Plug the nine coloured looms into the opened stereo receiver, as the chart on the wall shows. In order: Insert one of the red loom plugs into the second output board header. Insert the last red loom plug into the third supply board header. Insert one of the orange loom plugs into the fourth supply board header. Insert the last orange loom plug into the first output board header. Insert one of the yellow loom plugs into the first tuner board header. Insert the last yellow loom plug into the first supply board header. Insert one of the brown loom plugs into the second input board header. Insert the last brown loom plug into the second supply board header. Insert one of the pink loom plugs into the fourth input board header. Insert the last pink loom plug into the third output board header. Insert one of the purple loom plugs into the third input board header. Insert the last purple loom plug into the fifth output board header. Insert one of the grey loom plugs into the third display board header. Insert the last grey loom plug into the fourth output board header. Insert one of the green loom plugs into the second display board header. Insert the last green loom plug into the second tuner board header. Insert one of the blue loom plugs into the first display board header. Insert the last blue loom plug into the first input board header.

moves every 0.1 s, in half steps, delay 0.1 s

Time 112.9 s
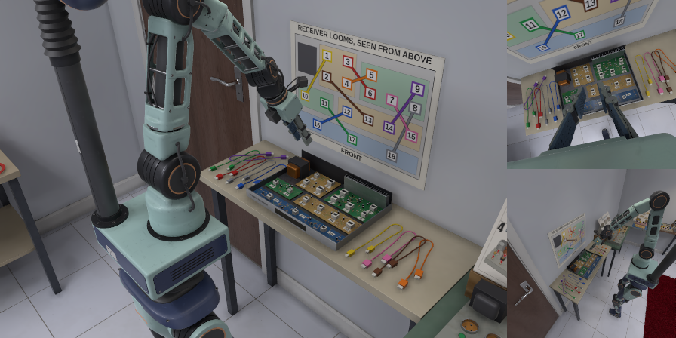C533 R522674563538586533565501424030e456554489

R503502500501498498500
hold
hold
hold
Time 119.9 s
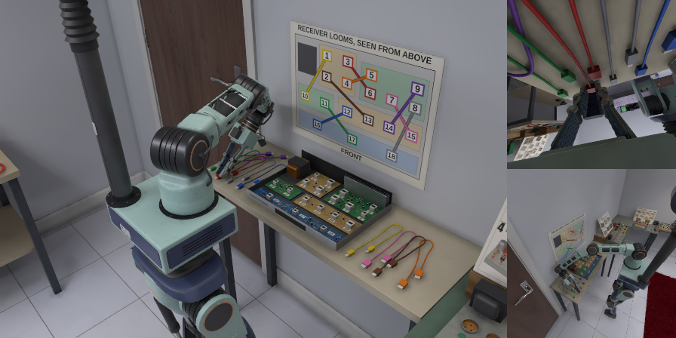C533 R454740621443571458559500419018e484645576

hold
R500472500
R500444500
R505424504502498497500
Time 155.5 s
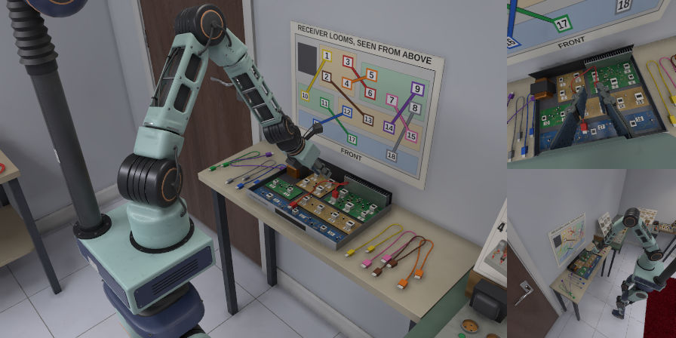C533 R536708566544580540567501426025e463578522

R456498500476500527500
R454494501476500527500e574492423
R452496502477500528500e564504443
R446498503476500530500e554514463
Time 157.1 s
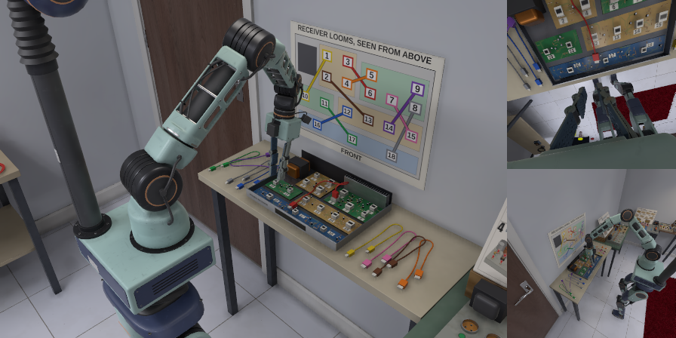C533 R503707566485598487567500426025e490586508

hold
hold
B504497500
B515491500
B528483500
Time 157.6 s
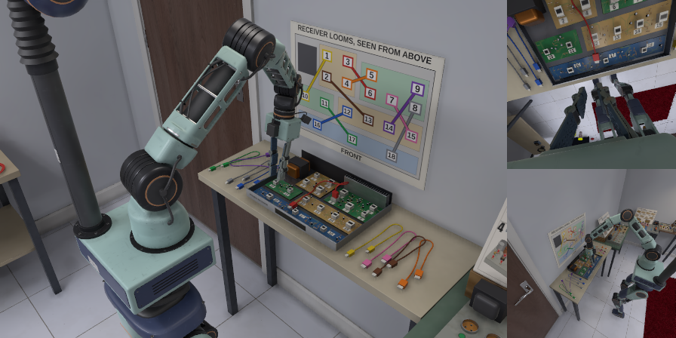C533 R503707566485598487567500426025e491586508

B537478500
B540476500
B535479500
B523486500
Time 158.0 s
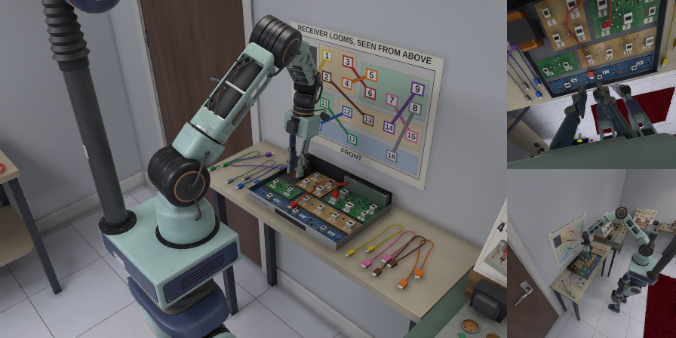C533 R520707569486598487567500426025e507586511

hold
hold
hold
hold
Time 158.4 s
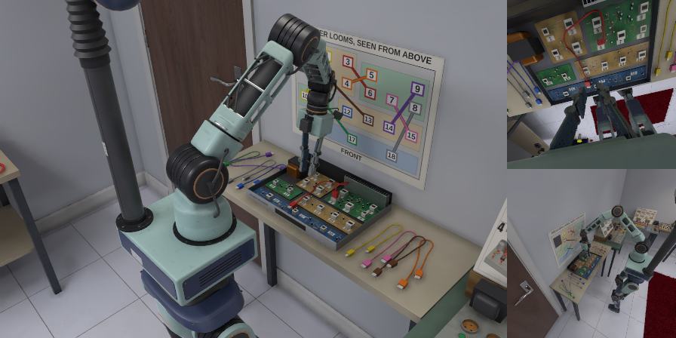C533 R527707570485598487567500426025e514586512

hold
hold
hold
R499502502
R493504502496500502500
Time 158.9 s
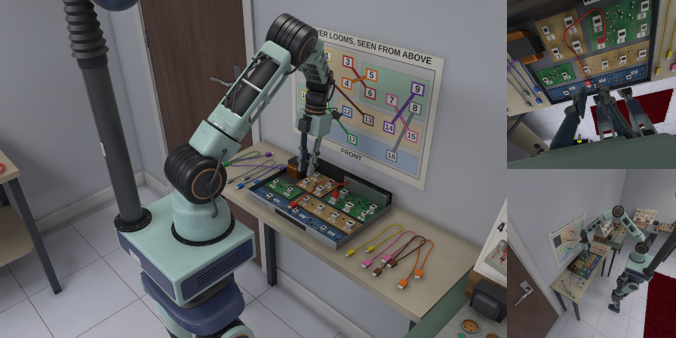C533 R527707570485598487567500426025e514586512

R486510505492498507500e517526510
R480516507489496509500e529542511
R475520507485498511500e535558516
R472520507482498514500e537568520
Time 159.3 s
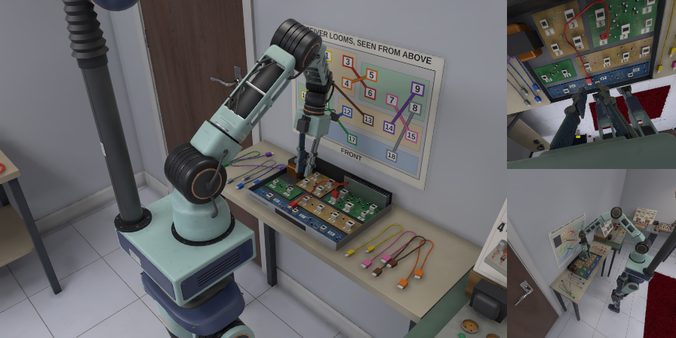C533 R525708571483597483568499426025e517591514

R476518505479500515500e537578520
R480518503478502513500e537586517
R486518499478504513500e534590515
R491516496479506512500e529588511
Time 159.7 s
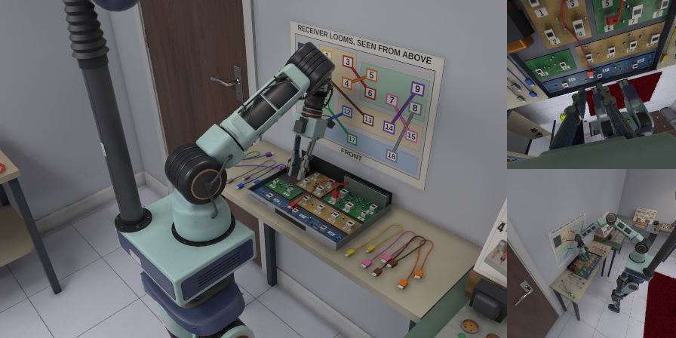C533 R519713572472590467568494427025e525607518

R495514489480508510500e525582503
R498512486483508510500e520574503
R502510487484506508500e510558503
R503508490488506506500e506546505
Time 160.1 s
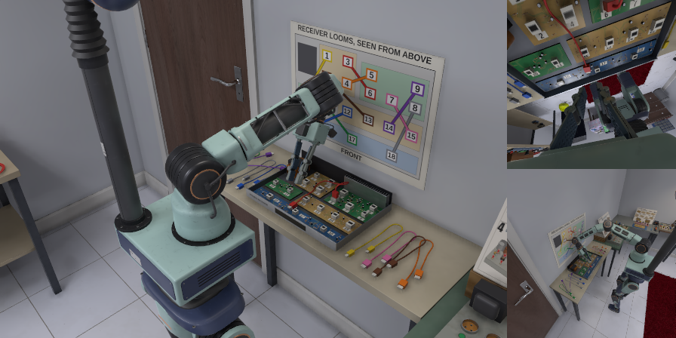C533 R517716570463582456565489425025e531625520

R499504494493504502500e504526501
hold
R498500499
R500502500
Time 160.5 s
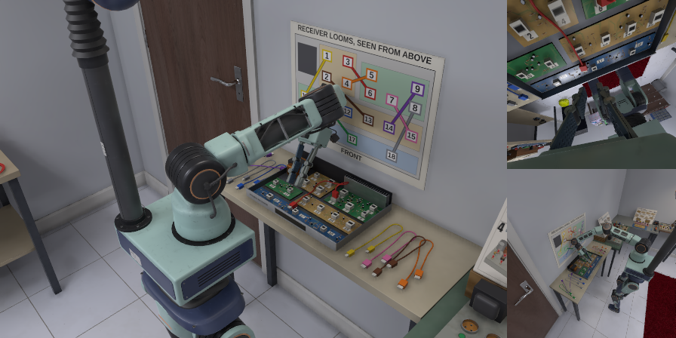C533 R518717569460578453563486424025e532631520

hold
R500500500500500500505
hold
hold
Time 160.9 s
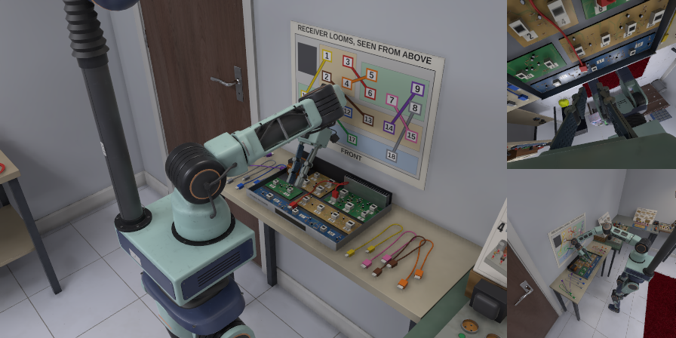C533 R518717569460578453563486424026e532631520

hold
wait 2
R497522500494500498500
R496544499490502497500
R494556501488502496500
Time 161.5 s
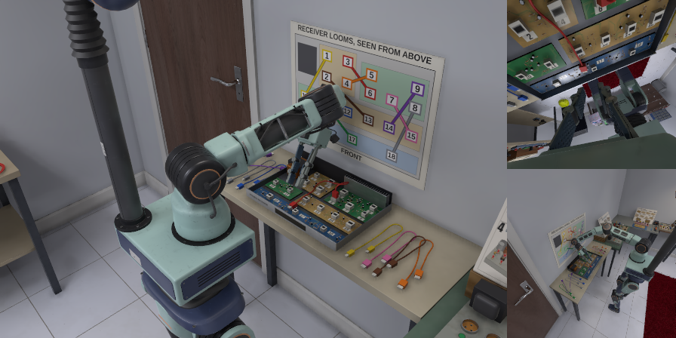C533 R518718568460578451563485424030e531633521

R497554500491500499500
R497546500496500499500
R500532500
R501514498
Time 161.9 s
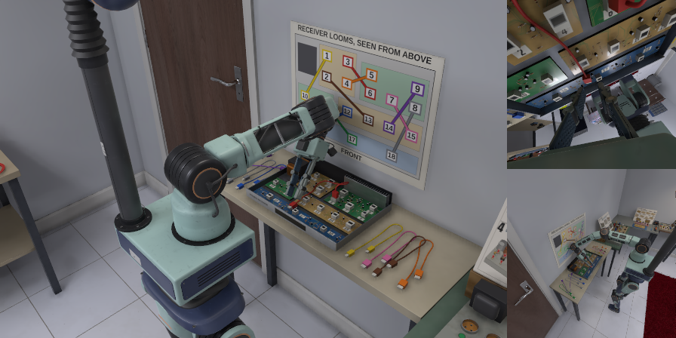C533 R517730569460575446562479425030e527642527

R500506500
hold
hold
hold
